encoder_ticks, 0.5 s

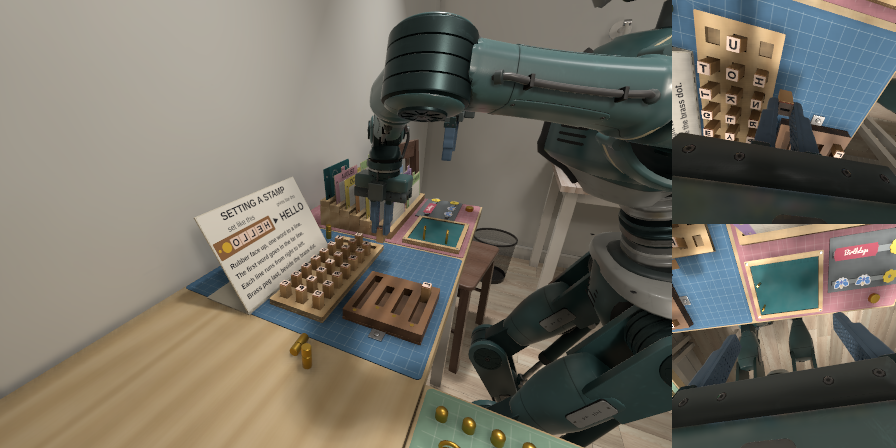R joints 95 40 -77 126 102 -101 88, 331 -118 231, 0 0 -100, 0 -100 0, 110. L joints 100 26 -112 101 -85 71 -23, 440 84 92, 0 -1 -100, -100 9 -1, 15. Torso joints 381. Base. Camera 281 717 387, 35 -84 -40, -92 -38 -1
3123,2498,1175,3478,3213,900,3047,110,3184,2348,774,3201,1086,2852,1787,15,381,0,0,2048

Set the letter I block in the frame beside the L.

3124,2497,1175,3478,3213,900,3048,110,3223,2583,720,3437,1010,2854,1791,0,381,0,0,2048
